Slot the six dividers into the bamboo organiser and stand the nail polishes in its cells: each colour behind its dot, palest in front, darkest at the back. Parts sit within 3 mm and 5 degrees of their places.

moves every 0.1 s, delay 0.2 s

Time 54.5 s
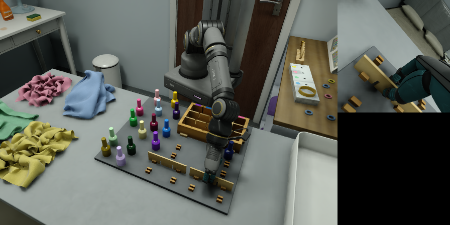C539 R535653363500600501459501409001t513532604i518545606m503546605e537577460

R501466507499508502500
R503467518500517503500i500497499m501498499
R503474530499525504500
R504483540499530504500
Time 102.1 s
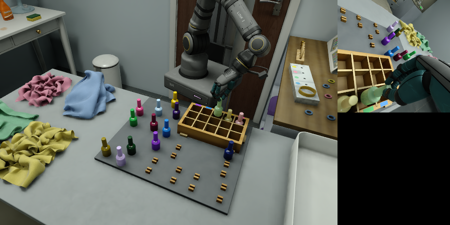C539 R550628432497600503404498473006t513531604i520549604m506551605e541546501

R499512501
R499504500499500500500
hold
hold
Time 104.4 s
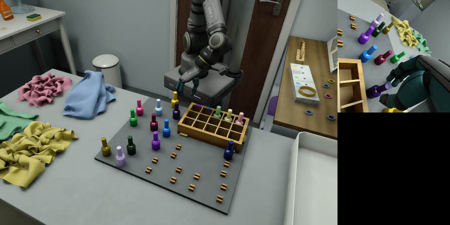C539 R517629440498600501404499473024t513521604i520558606m506557605e532544516

R452513512
R462510509
R477506505
hold
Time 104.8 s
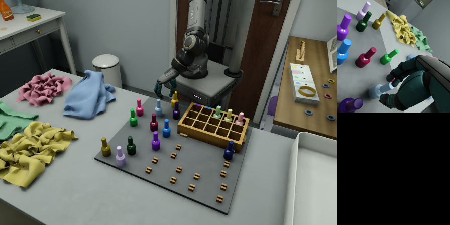C539 R497634444500600501404500473024t513521604i520558606m506557605e530544519

hold
R499500500
hold
hold
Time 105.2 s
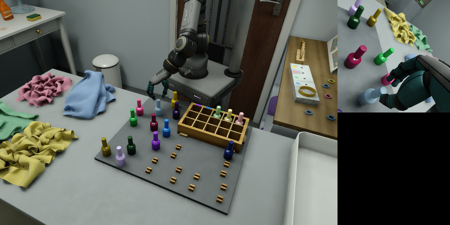C539 R492636445500600500404500473024t513521604i520558606m506557605e530544518

hold
hold
R500500500
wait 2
R499507500t500505500i500494500m500495500
R499514499
R500517499i500494500m500495500
R500514500t500504500i500494500m500495500
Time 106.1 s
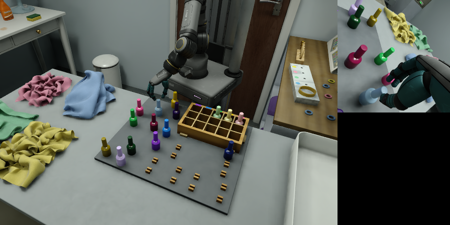C539 R492637445500600500404500473019t513523604i520555606m506555605e530544517

R500508500499500499500t500504500i500494500m500495500
R499504500t500504500i500493500m500495500
Rt500501499i500498499m500499499
Rt500506498i499497498m499498498
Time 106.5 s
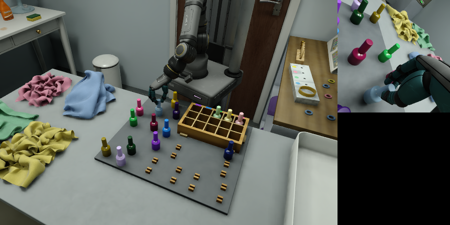C539 R492641445500600500404500473010t513527605i520549606m506550606e530544513

Rt501512496i498495497m499496497
R500499500t501514496i498494498m499494498
R499491500t501509498i499496499m500496499
R499480500
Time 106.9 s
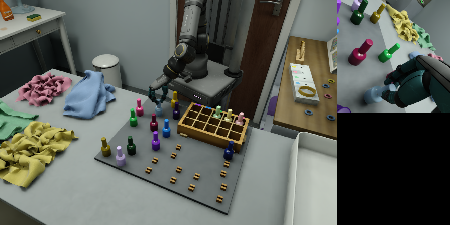C539 R492641445500600500404500473008t513528604i520547605m505550604e530544513

R499463500i499495498e496500527
R500451500e494501533
R506449499500499500500
R515454498501498500500t501510497i499495498m500495498
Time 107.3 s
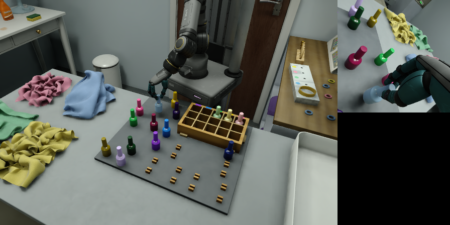C539 R492633445500600499404500473008t513528604i520548606m505550605e530544518

R532466494501496500500t501511496i499494498m500494497
R549477491501495500500t501513495
R560488489500495500500
R564496488500494500500t501512496
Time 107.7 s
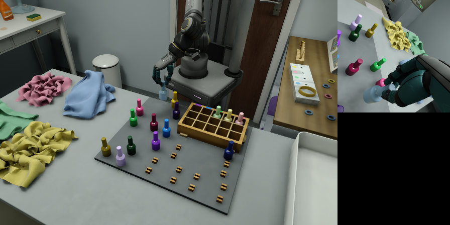C539 R499618444500600500405500470007t513528604i520547605m505550605e528544528

R564503488500494500500i498493497
R564509488500494499500
R560515489500494499500
R553521491500494499500
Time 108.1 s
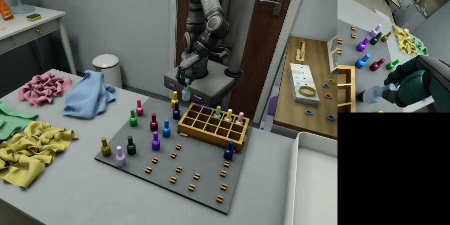C539 R521617440499600500407499463007t513529604i521547605m506550605e529544526

R538524493
R523525496500497499500
R509517498
Rt501510497i499495498
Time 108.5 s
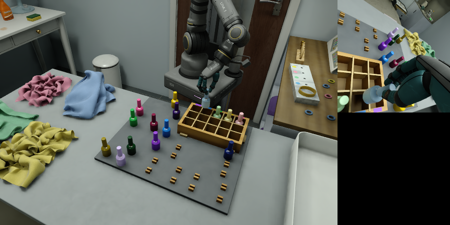C539 R539624437500600500409499458007t513529604i520547605m506550605e533543517

Rt501508498i499496499m500495499
hold
hold
Rm499495497
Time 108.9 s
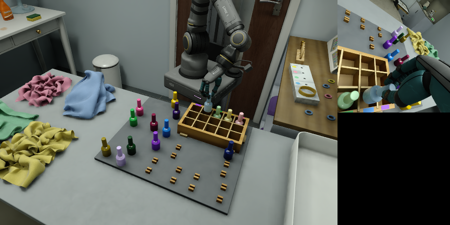C539 R540628437500600500410500457008t513528604i521547605m506550605e534544514

R499501500
R498505500503500501500
R498511500505500502500
R498521499
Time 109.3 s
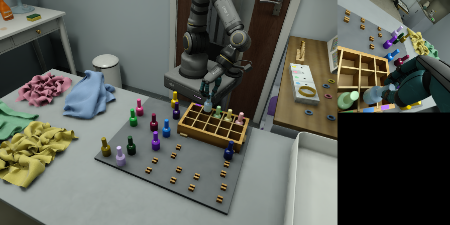C539 R540628437500600500410500457008t513528604i520547606m505549605e534544514

R498529499
R498528500
R499521501
R499511501t500511496i498495498
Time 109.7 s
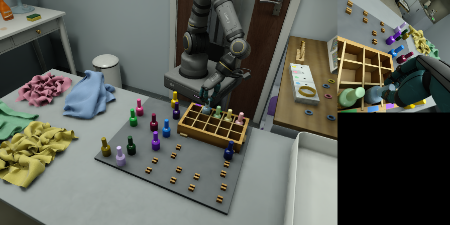C539 R540635437498600504410500457008t513528604i520547605m505549605e536544509

hold
R499501500
Rt501508498m500496499
hold
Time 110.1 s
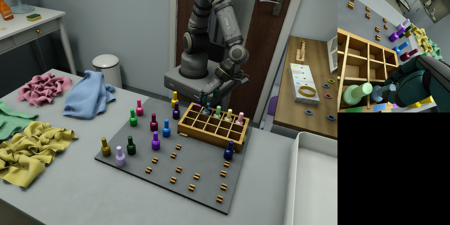C539 R540639437498600504410500457008t513528604i520547605m505550605e537545506

Rt501509497m500495498
R499499499t501511496
R500498499t501513496i499494498m500494498
R500498498t501511497i499495498m500495498
R500499499t501508498i500496499m500496499
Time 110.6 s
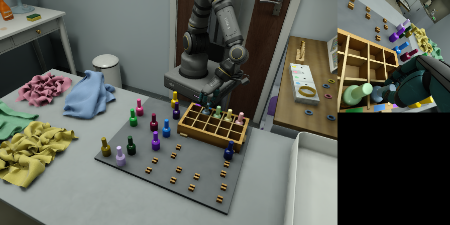C539 R540639437498600504410500457008t513528604i519547605m505549605e537545506

R499500499m500496498
R499501499
R499501500m500495498
hold
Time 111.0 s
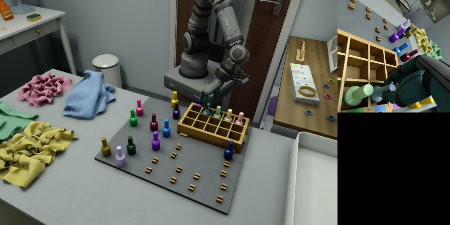C539 R540639437498600504410500457008t513528604i520548606m505550605e537545506

hold
R499501500t500504499i499498499m500498499
Rt500501500i500501500m500500499
Rt500499500m500501500
R499500500t500498500i500502500m500502500
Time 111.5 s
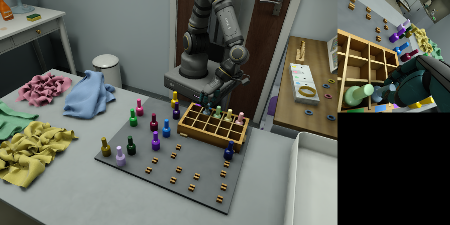C539 R540639437498600504410500457008t513528604i520547605m505550605e537545505

R499491500t500498500i500502500m500502500
R498481499t500497500i500503500m500503500
R491472494t500494500i500509500m500506500
R482471488t500495500
R467478478t500498500i500506500
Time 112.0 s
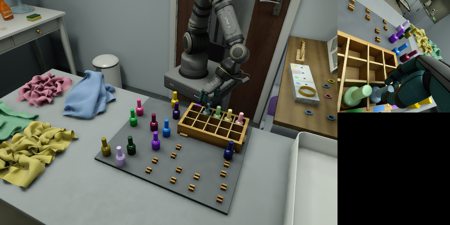C539 R540637437498600504410500457014t512525605i520550606m505553605e537545507

R455486469499500500500
R445494463
R442499461
R441502460499500500500
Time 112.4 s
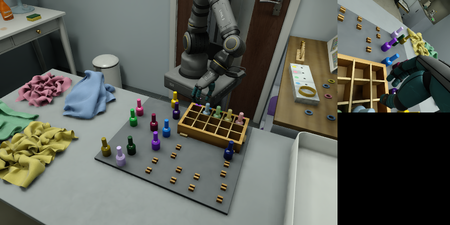C539 R531629430499600504410500457024t512521605i520558606m505558605e535544508

R442504460
R442505460498500500500e496512465
R442505461
R442506461
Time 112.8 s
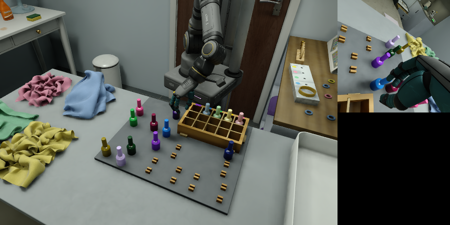C539 R512629416499600504410501457024t512521605i520558606m505558605e534546498

R442507461498500500500
R442508460498500499500
R443508460
R443509461498499500500
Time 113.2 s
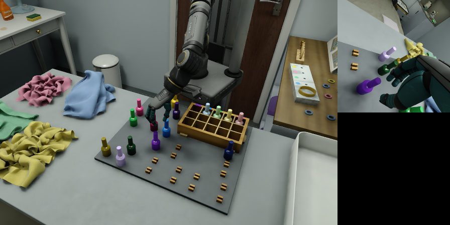C539 R492631402499600503410500457024t512521605i520558606m505558605e531553485

R445509463498499500500
R453508468
R463507475498500500500
R478504484
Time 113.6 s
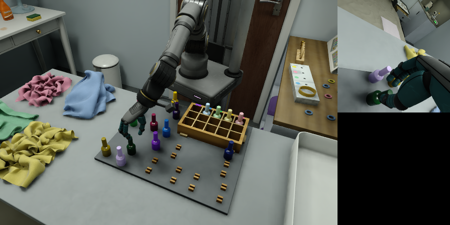C539 R473634388500600502410501457024t512521605i520558606m505558605e521564471

hold
R497500498
hold
hold
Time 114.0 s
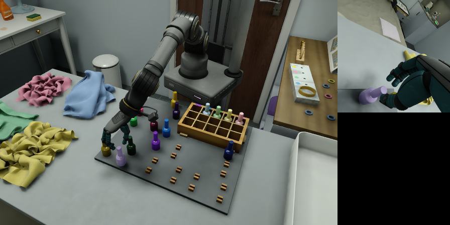C539 R463636381500600501410500457024t512521605i520558606m505558605e515573466

R500507500t500506500i500494500m500495500
R500514500
R500517500i500494500m500495500
R500514500t500505500i500493500m500495500
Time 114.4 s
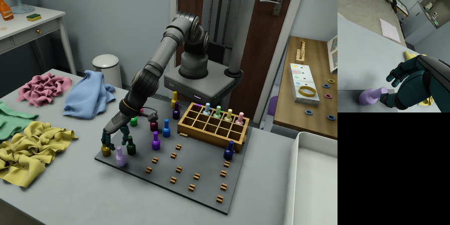C539 R463637381500600500410500457019t512524605i520555606m505556605e515573466

Rt500504500i500494500m500495500
R500503501t500503500i499493500m500495500
Rt501503499i499497499m500499500
Rt501509497i499496498m500498498
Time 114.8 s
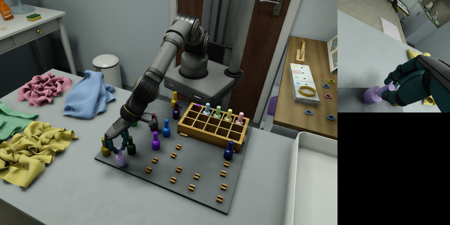C539 R463641381500600500410500457009t512527605i521549606m505550605e515575465

Rt502514495i498495497m500496497
R500499500t502515495i498493497m500495497
R499491500m500494497
R499479500
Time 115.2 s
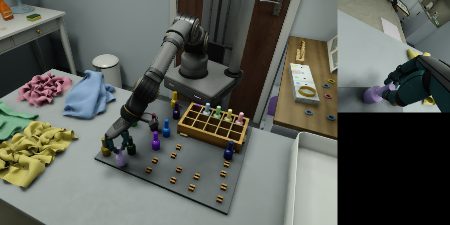C539 R463641381500600500410500457008t513529604i520548606m505550605e515574465

R499461501m499494498
R501449502
R506449507
R515456514
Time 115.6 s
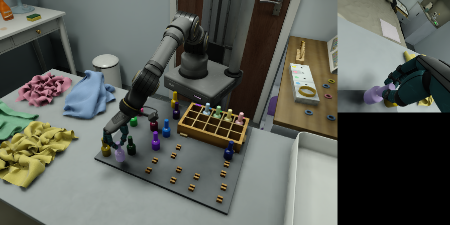C539 R463633381500600500410500457007t513529604i520548606m505550605e515573466

R529469525
R540479536
R548487544
R551492547
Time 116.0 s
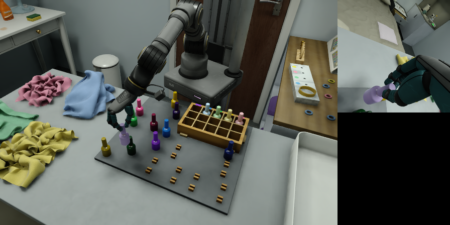C539 R470619386500600500410500457007t513529604i520548606m505550605e518564472

R552496548
R551498548
R552500547
R552502547t500513495
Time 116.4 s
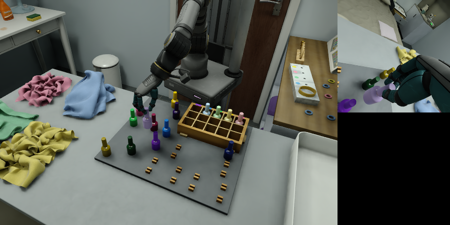C539 R487616402499600499410499457007t513529604i520548606m505550605e528551488

R552504547
R551506547
R551507546
R551510546
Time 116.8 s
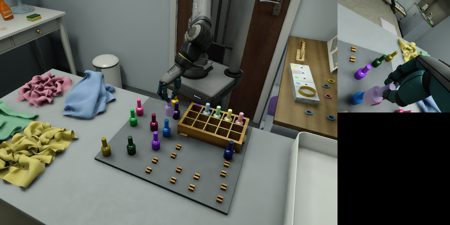C539 R505617419500600499410499456007t512530604i520548606m505550605e532545505

R549513544
R545517541
R533521531
R521522520
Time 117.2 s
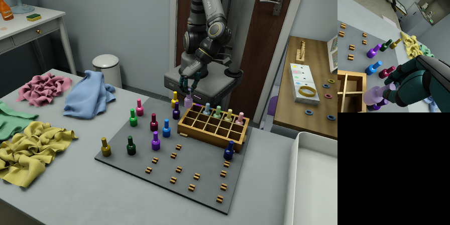C539 R523621435500600499410499456007t512530604i520548606m505550605e532544519

R510517509
hold
hold
hold
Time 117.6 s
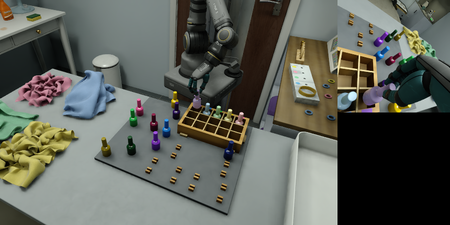C539 R530627442500600500410499457007t512530604i520548606m505550605e532544522

hold
R499504500500500502500
R500510500500500503500
R500521500500500503500
R500529500
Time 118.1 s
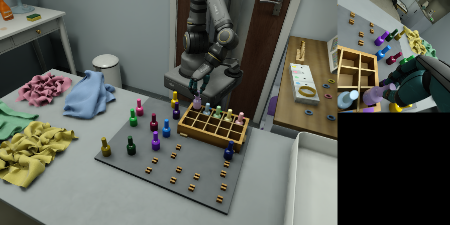C539 R530628442499600500410499457007t512530604i520548606m505550605e532544522

R499529500t501512496m500493497
R499522500
R499511500
hold
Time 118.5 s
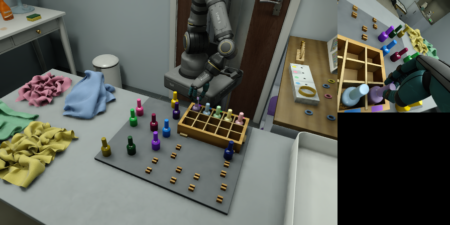C539 R530638442496600500410497457007t512530604i520548606m505550605e534544515

hold
hold
R499501500t501509497i499494498m500495498
R499502500t500503499i500498499m500498499
Rt500499500i500501500m500501500
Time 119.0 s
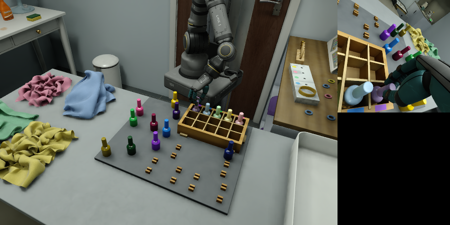C539 R531639442497600500410497457007t512530604i520548606m505550605e534544513

R499500500t500499500i500502500m500502500
R499491500t500499500i500502500m500502500
R498481500t500498500i500503500m500503500
R490471501t500494500i500507500m500506500
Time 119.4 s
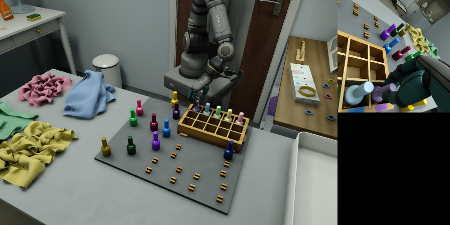C539 R531639442497600500410497457011t512527604i520550606m505552605e534544513

R479469502t501494500i500507500
R460477503
R444488504500500499500
R433499505m501500500
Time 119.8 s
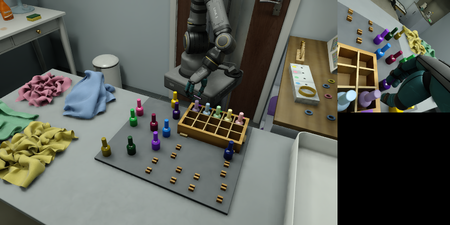C539 R526630442497600500410497457022t512522604i520556606m505557605e533544520

R430504505500500499500
R430508505500500499500
R431510505
R431512505
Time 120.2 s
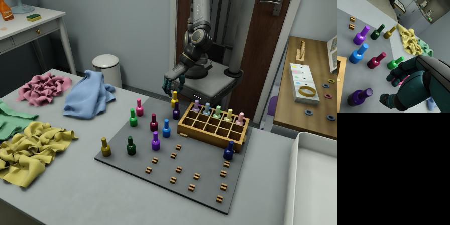C539 R504630443498600500410499457024t512521604i520558606m506558605e531544525

R434513505500500499500
R443512504
R455510503
R473506502
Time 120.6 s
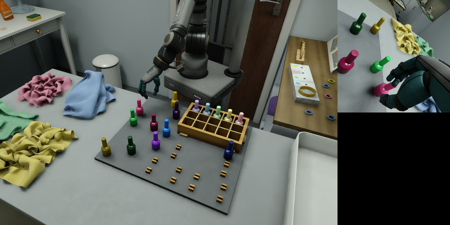C539 R481634445500600500410500457024t512521604i520558606m506558605e530544520

R487503501
R496500500
hold
hold
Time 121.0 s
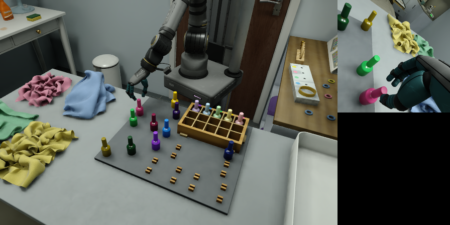C539 R472636445500600500410500457024t512521604i520558606m506558605e528544514

R500507500t500502500i500496500m500497500
R500514500t500504500i500494500m500495500
R500517500i500494500
R499514499t500504500i500494500m500495500
R500508500t500503500i500494500m500495500
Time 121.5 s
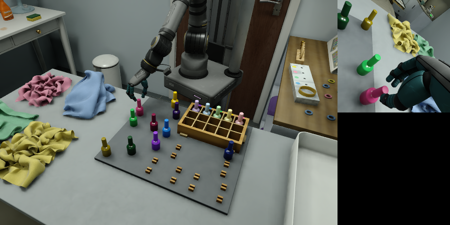C539 R472638445500600500410500457020t513523604i520555606m506555605e528544512

Rt500503500i500494499m500495500
Rt500503500i499493499m500495500
Rt500501500i499498500m500499500
Rt501507498i499497499m499498498
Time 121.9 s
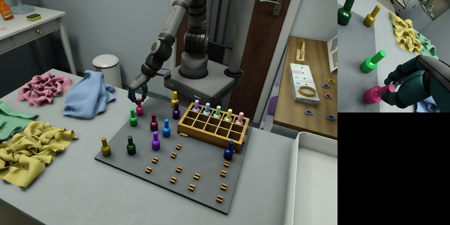C539 R472641445500600500410500457010t513526604i521548606m506550605e527544510

R499499500t501513496i499496498m499496497
R499491500t502514495i499494497m499494497
R500481500i498493498
R505470498
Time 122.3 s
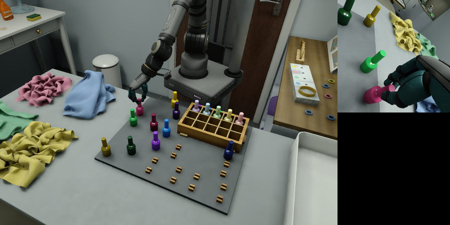C539 R472641445500600500410500457008t513527604i520547606m505549605e527544510

R514465495t501512496i498493497m500493497
R530467488
R545473483
R556480479
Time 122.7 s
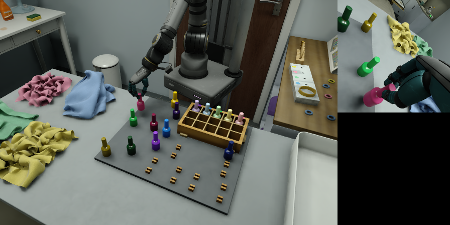C539 R474633445500600500410500457007t513528604i520547606m505549605e529544516

R561485478
R563488478
R563490478
R563492478
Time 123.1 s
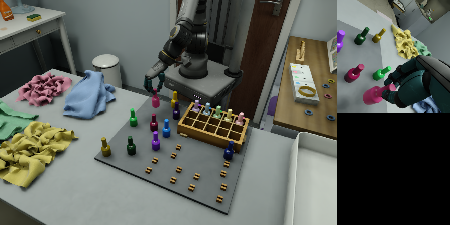C539 R492625438500600500410500457007t513528604i520547605m505549605e531544521

R563493477
R563495477
R563496477
R563497477
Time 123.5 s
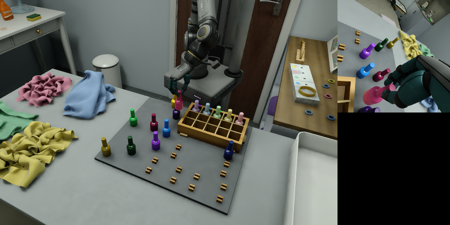C539 R514622431500600500410500457007t513528604i520547605m505549605e532544517

R563498477
R563500477t500512496i499493498
R562503478e520511464
R560506479
